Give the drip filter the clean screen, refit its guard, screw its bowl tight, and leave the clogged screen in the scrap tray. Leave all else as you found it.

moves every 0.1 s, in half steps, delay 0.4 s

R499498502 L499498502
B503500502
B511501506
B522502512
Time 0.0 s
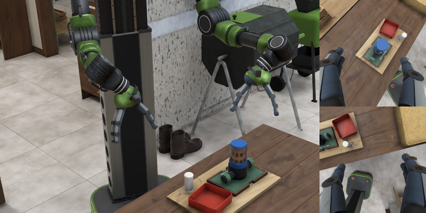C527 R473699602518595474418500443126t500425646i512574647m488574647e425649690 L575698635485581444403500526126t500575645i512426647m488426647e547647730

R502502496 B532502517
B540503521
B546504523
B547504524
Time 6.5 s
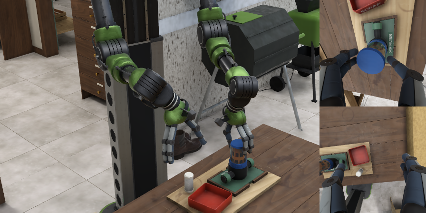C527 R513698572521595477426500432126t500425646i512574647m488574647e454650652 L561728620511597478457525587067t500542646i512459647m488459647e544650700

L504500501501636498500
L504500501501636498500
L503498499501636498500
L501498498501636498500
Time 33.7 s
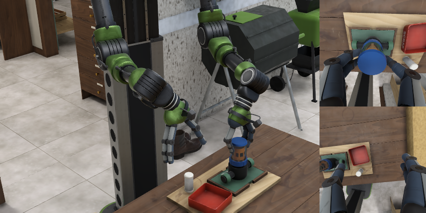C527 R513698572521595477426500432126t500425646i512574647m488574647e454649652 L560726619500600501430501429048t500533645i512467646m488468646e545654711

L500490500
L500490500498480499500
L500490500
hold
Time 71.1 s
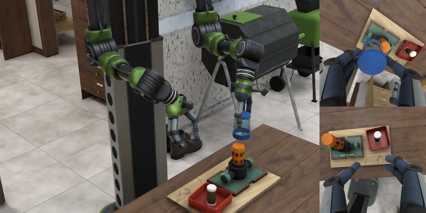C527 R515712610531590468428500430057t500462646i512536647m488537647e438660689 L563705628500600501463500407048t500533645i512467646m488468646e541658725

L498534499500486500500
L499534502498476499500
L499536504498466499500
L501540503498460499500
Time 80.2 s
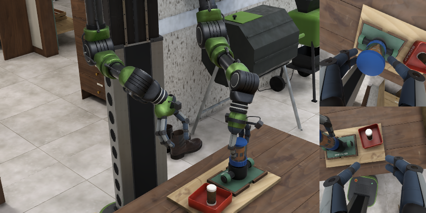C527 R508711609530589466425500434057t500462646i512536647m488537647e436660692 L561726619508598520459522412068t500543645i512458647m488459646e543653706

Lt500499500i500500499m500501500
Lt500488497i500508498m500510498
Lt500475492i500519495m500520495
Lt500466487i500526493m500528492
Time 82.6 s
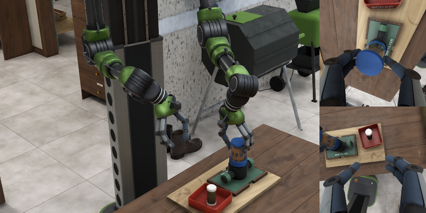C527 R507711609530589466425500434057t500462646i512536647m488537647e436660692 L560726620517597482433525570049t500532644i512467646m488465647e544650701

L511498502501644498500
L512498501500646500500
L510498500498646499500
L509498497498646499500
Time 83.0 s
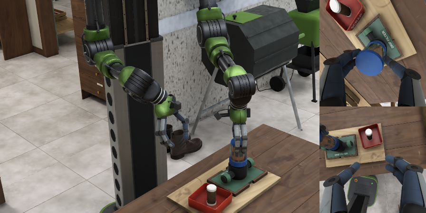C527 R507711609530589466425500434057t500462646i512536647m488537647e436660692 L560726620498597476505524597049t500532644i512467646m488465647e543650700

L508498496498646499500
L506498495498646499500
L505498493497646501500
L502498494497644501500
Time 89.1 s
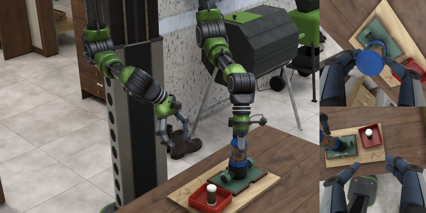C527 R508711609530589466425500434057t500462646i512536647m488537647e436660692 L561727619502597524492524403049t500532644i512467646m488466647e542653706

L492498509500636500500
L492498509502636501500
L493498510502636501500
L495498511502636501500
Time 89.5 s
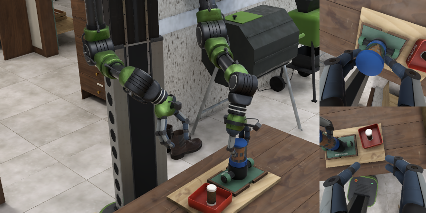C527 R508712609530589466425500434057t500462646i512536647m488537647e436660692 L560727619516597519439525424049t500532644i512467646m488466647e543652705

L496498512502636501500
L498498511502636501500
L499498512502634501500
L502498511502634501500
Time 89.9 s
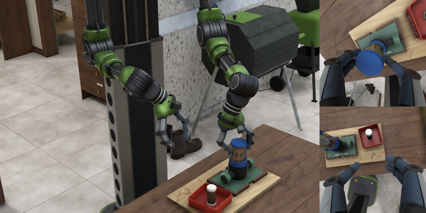C527 R508711609530589466425500434057t500462646i512536647m488537647e436660692 L560727619525597503404525488049t500532644i512467646m488465647e543651703

L502498511500634500500
L503498509501636498500
L506498509501636498500
L506498509501636498500
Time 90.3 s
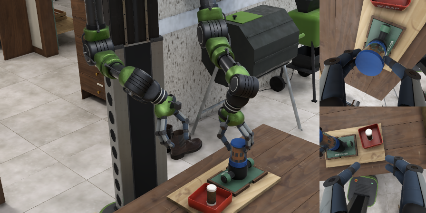C527 R508711609530589466425500434057t500462646i512536647m488537647e436660692 L559727620519597485423524559049t500532644i512467646m488465647e544650701

L507498507500634500500
L507498505500636500500
L508500503500636500500
L508498503498636499500
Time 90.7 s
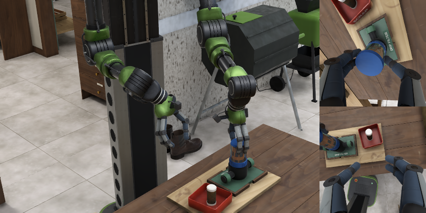C527 R508711609530589466425500434057t500462646i512536647m488537647e436660692 L560727620503597476485524596049t500532644i512467646m488465647e543650700

L507498500498636499500
L506498499498636499500
L506500499498636499500
L504500498498636499500
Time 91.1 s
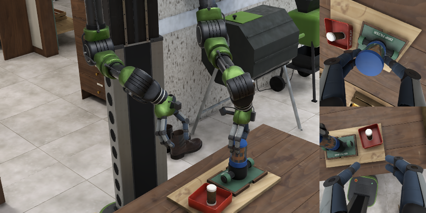C527 R508711609530589466425500434057t500462646i512536647m488537647e436660692 L561727621485597481556524579049t500532644i512467646m488465647e543650700

L502500497497636501500
L502500497497636501500
L501500496497636501500
L501500496497634501500
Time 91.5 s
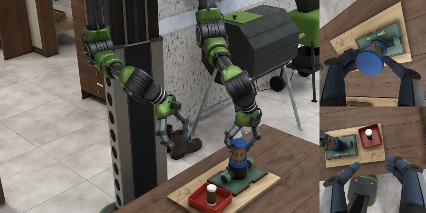C527 R508712609530589466425500434057t500462646i512536647m488537647e436660692 L561727620476597497595525518049t500532644i512467646m488465647e542651702

L498500496497620501500
L499500497497600501500t500475492i500521494m500523494
L500500500499566502500t500491498i500508499m500508499
L500500500498536503500t500501500i500499500m500499500
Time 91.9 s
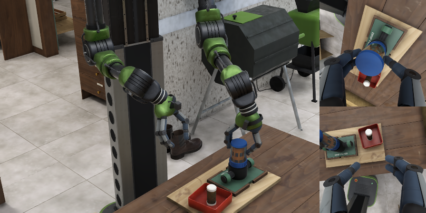C527 R507712609530589466425500434057t500462646i512536647m488537647e436660692 L561727619480597515581525447049t500532644i512467646m488465647e542652704

Lt500502500i500498500m500498500
Lt500502500i500497500m500497500
Lt500503500i500496500m500496500
L499498502t500508501i500493500m500493500
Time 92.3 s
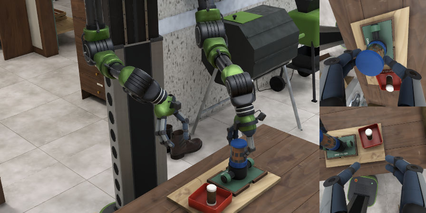C527 R507711609530589466425500434057t500462646i512536647m488537647e436660692 L561727619490597523543525413051t500534644i512467647m488465647e542652705

L499498502500500500500m500496500
hold
Li500499500
L499498502500480500500
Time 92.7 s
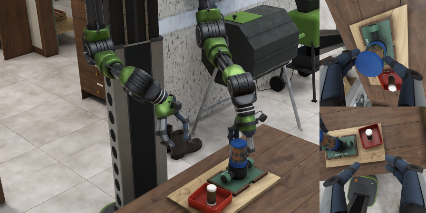C527 R508711609530589466425500434057t500462646i512536647m488537647e436660692 L562728619490597523540525412058t500537644i512463647m488461647e542652705

L502498504500446500500
L504498505500408500500
L504498505500380500500
L503498507499364497500
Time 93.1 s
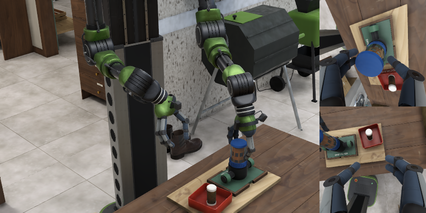C527 R508711609530589466425500434057t500462646i512536647m488537647e436660692 L562728619490597523540525412068t500543645i512458647m488458647e542652705

L501498506499358497500
L501498506499356497500
L501498506501356498500
L500498507501354498500
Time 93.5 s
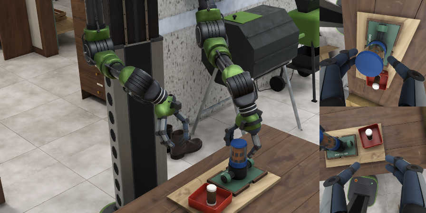C527 R508711609530589466425500434057t500462646i512536647m488537647e436660692 L562727620479597515578526442068t500543645i512458647m488458647e542652705

L498498506501354498500
L497498508501354498500
L495498507501356498500
L495496507501356498500
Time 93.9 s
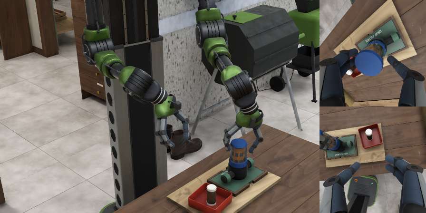C527 R508711609530589466425500434057t500462646i512536647m488537647e436660692 L562727620475597496595525517068t500543645i512458647m488458647e542651703

L494498505500356500500
L495498504500356500500
L493498503502356501500
L494498501502356501500
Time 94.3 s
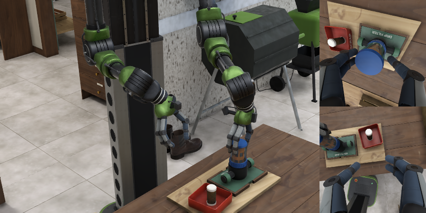C527 R508711609530589466425500434057t500462646i512536647m488537647e436660692 L561727620487597479552525582068t500543645i512458647m488458647e543650701

L494498501502356501500
L496498499502356501500
L496498499500354500500
L497498498500354500500
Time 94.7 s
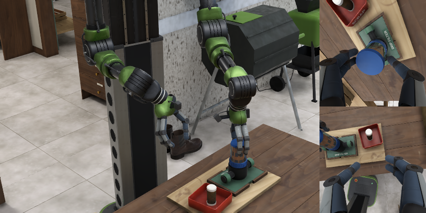C527 R508711609530589466425500434057t500462646i512536647m488537647e436660692 L560727620506597476475525594068t500543645i512458647m488458647e543650700

L497498498500354500500
L497498498500356500500
L499498497499356502500
L499498497499356502500
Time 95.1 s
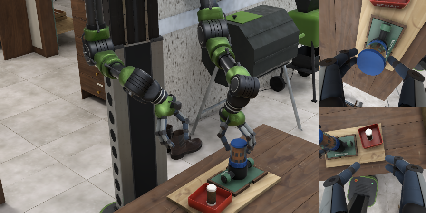C527 R508711609530589466425500434057t500462646i512536647m488537647e436660692 L560727620522597489415525546068t500543645i512458647m488458647e544650700

L501500498499356502500
L501498498500356500500
L503498499498356499500
L501498498498370499500
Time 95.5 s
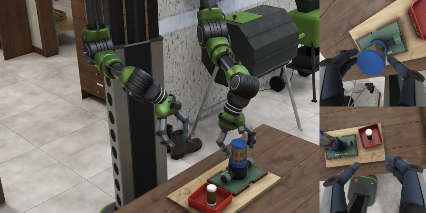C527 R508711609530589466425500434057t500462646i512536647m488537647e436660692 L560727619523597509408525468068t500543645i512458647m488458647e544651702

L501498498498398499500
L500498500498432499500t500491500i500508500m500508500
L502498501498464499500t500488500i500512500m500512500
L501500503500484500500t500488500i500512500m500512500
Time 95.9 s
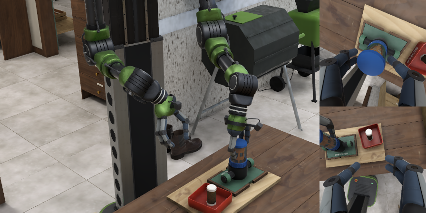C527 R508711609530589466425500434057t500462646i512536647m488537647e436660692 L561727619510597523461525412068t500543645i512458647m488458647e543652704

L499500502500494500500t500496500i500503500m500503500
Lt500488497i500508498m500509498
Lt500475492i500518495m500520495
Lt500466487i500526492m500528492
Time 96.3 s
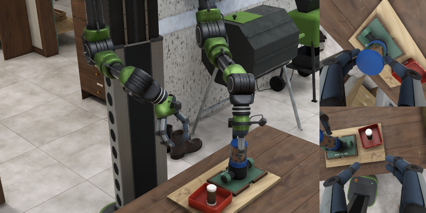C527 R508711609530589466425500434057t500462646i512536647m488537647e436660692 L561727619501597524497524403053t500535645i512465647m488464647e542652705

Lt500468488
L499498504500504500500t500467487i500528492m500530491
L498498503500524500500
L497498505500552500500
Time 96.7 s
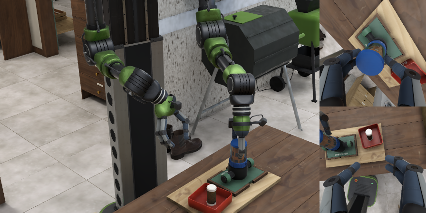C527 R508711609530589466425500434057t500462646i512536647m488537647e436660692 L561727619500597524499524403050t500533645i512466646m488465647e542652705

L494498505500586500500
L493498507502614501500
L493498507502632501500
L492498509502640501500
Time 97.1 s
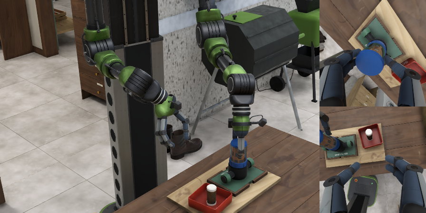C527 R508711609530589466425500434057t500462646i512536647m488537647e436660692 L561727619502597524492524403049t500532644i512467646m488465647e542652706

L493498510501642503500
L493498510501642503500
L494498513502642501500
L497498512502642501500
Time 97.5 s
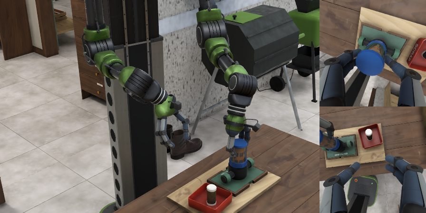C527 R508712609530589466425500434057t500462646i512536647m488537647e436660692 L560727619516597519437525426050t500533644i512467646m488466646e543652705

L498498513502642501500
L500498514502642501500
L503498514502642501500
L504498512503642499500
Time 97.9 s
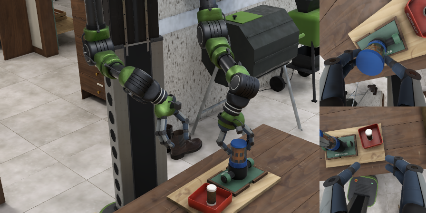C527 R508711609530589466425500434057t500462646i512536647m488537647e436660692 L560727619524597501403525494049t500533644i512467646m488466646e544651703

L506498512501642498500
L506498512501642498500
L508498510501642498500
L509498508501642498500
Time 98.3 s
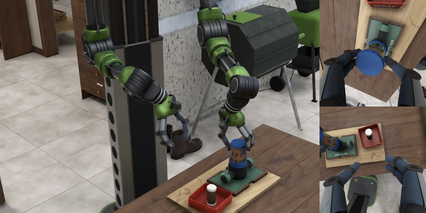C527 R507712609530589466425500434057t500462646i512536647m488537647e436660692 L560728620518597483428524565049t500533644i512467646m488466646e544650701

L510498507501642498500
L509498504501642498500
L511498502501642498500
L510498500501642498500
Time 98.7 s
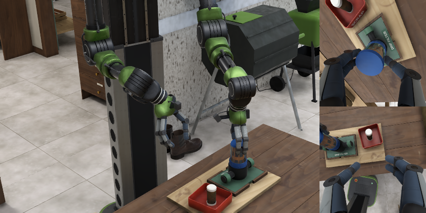C527 R507711609530589466425500434057t500462646i512536647m488537647e436660692 L560728620500597475497525597049t500533644i512467646m488465646e543650700

L508500498498642499500
L507500497498642499500
L505500496498642499500
L503498495498640499500
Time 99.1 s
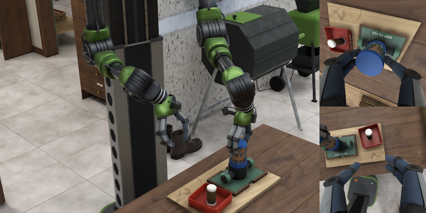C527 R507711609530589466425500434057t500462646i512536647m488537647e436660692 L561728620482597483567525570049t500532644i512467646m488465646e543650701

L503500495498626499500
L502500497497610501500
L502500497497590501500
L501500498497576501500
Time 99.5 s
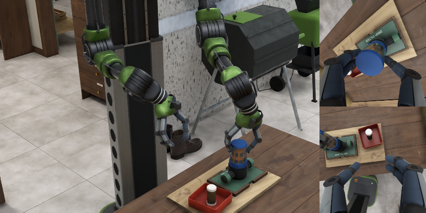C527 R507711609530589466425500434057t500462646i512536647m488537647e436660692 L561728620475597501597525500049t500532644i512467646m488465646e542651702

L501500498497564501500
L501500498497556501500
L501500498499548502500
L500500500500542500500
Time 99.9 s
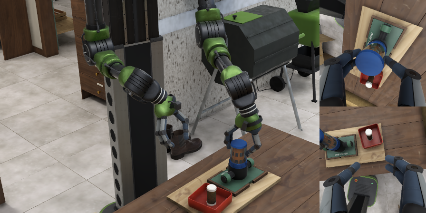C527 R507711609530589466425500434057t500462646i512536647m488537647e436660692 L561728619480597515580525445049t500532644i512467646m488465646e542652704

L498498499500530500500
L498498499499520502500t500468489
hold
hold
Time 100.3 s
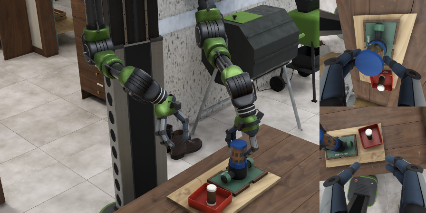C527 R507711609530589466425500434057t500462646i512536647m488537647e436660692 L561728619485597520560525424049t500532644i512467646m488465646e542652705

hold
Lt500476493i500521495m500523495
Lt500492499i500507499m500508499
Lt500501500i500499500m500499500
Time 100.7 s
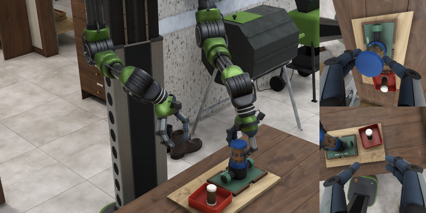C527 R508711609530589466425500434057t500462646i512536647m488537647e436660692 L562728619487597520556524420049t500532644i512467646m488465646e542652705

Lt500502500i500498500m500498500
Lt500503500i500498500m500498500
Lt500504500i500497500m500497500
Lt500508501i500494500m500494500
Li500494500
Li500496500m500498500
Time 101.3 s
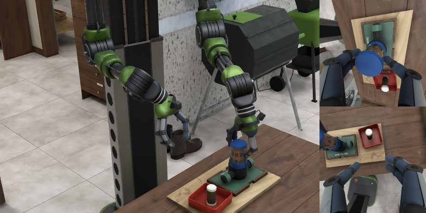C527 R508711609530589466425500434057t500462646i512536647m488537647e436660692 L562728619487597521553524419054t500534644i512464647m488463647e542652705

Li500499500
Lt500505501i500496500m500497500
L499488502t500513501i500488500m500489500
L499472502t500516500i500485500m500485500
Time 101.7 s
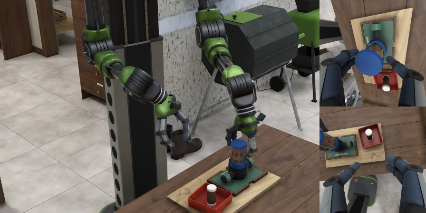C527 R507711609530589466425500434057t500462646i512536647m488537647e436660692 L561728619487597521552525418066t500541645i512459647m488458647e542652705

L499444502
L499420504498500499500
L496414517491500499500
L493422532483500496500
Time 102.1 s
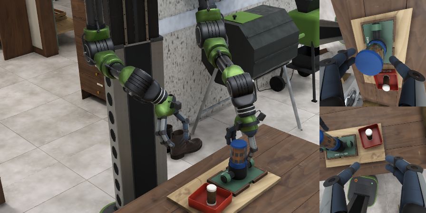C527 R508711609530589466425500434057t500462646i512536647m488537647e436660692 L561727619487597521552525418083t500551646i512450647m488451647e542652705

L490446546473500494500
L488466557462500491500
L487482564458500491500
L485490567455500491500
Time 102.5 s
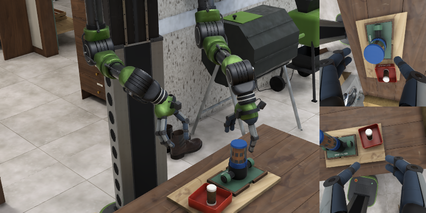C527 R508712609530589466425500434057t500462646i512536647m488537647e436660692 L561716620487598518552522417100t500559646i512443647m488442647e542653708

L485492567455500491500
L485492567455500491500
L486492563458500491500
L488492557462500491500
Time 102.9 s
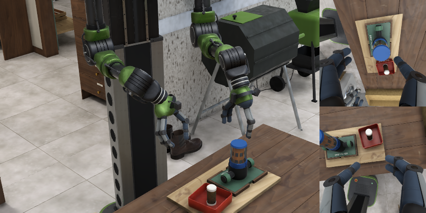C527 R508711609530589466425500434057t500462646i512536647m488537647e436660692 L560710628492600498553502415100t500559646i512442647m488442647e538659726

L489494544470500494500
L492496529479502495500
L494498515
L497500508
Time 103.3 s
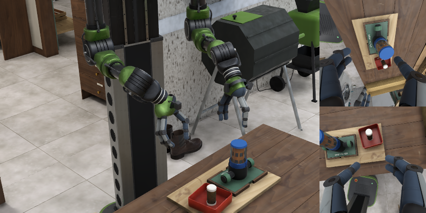C527 R508711609530589466425500434057t500462646i512536647m488537647e436660692 L557709638497596473552479417100t500559645i512442647m488442647e533660749

hold
hold
hold
hold
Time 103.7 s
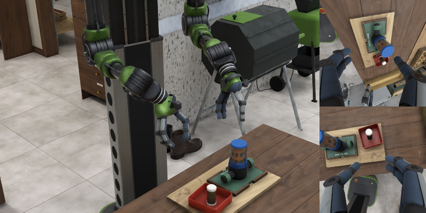C527 R508711609530589466425500434057t500462646i512536647m488537647e436660692 L556708642500593462551468420100t500559645i512442647m488442647e530658761

hold
hold
hold
hold
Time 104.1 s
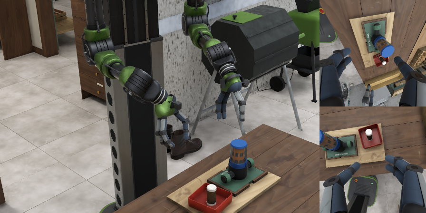C527 R508711609530589466425500434057t500462646i512536647m488537647e436660692 L556708642500593462551468420100t500559645i512442647m488442647e530658762

hold
hold
hold
hold
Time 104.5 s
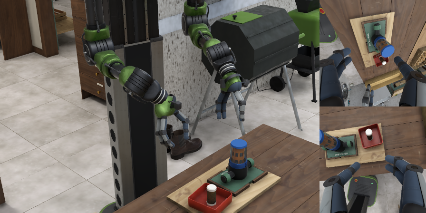C527 R508711609530589466425500434057t500462646i512536647m488537647e436660692 L556708642500593462551468420100t500559645i512442647m488442647e530658762

hold
hold
hold
hold
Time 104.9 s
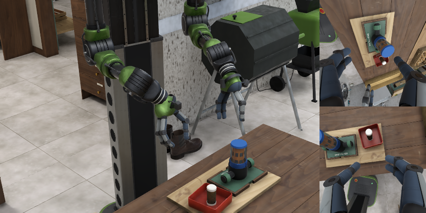C527 R508711609530589466425500434057t500462646i512536647m488537647e436660692 L556708642500593462551468420100t500559645i512442647m488442647e530658762

done
